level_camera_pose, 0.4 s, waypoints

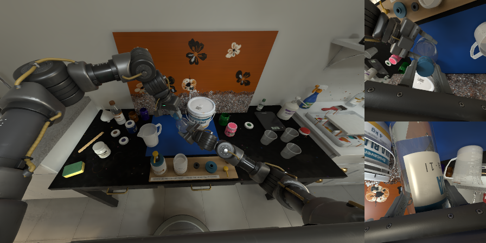R 14 558 479, -49 45 75, -67 36 -65, 70. L -30 416 446, 34 93 16, -85 23 48, 34. Base. Head -3 46. Camera 747, 0 72 69, 100 0 0
R504639370451545575433536435070 L492604361534593516415523548034 B500500500 E500500

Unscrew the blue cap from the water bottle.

R512643364453537580442555440068 L489597346543588521442509581028
